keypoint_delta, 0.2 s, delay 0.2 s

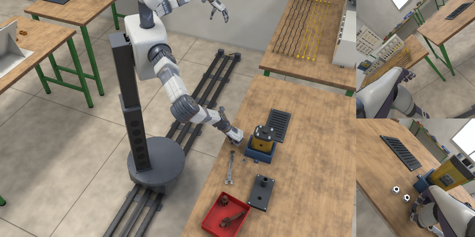R 270 1357 1089, 0 100 0, 99 0 -14, 4, tips 15 33 124, 16 60 125, 7 44 67, -10 40 60, -21 40 54. L 254 1154 2054, 0 100 0, -92 0 39, 96, tips 15 10 123, 21 -103 125, 4 -104 126, -13 -104 122, -29 -103 103. Base. Camera 1372, -2 73 69, 100 3 0

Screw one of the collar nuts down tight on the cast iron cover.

R501458499503499499495499502t501514495i502485495m500500496r500501497l500501498 L500500500t500500500i500500500m500500500r500500500l500500500
